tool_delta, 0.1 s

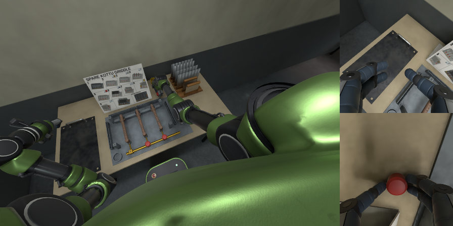R -106 826 657, 1 100 0, 62 -1 -79, 35, tips 0 -27 145, 12 25 147, -12 26 146. L -556 514 185, -46 83 31, 48 -6 88, 30, tips 0 24 145, 12 -23 147, -12 -23 147. Base. Camera 845, 0 88 48, 100 0 0

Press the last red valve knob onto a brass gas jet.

R500500503500500500491t500505500i500494500m500495500 L500500500500500500501t500501500i500500500m500499500 B500500500
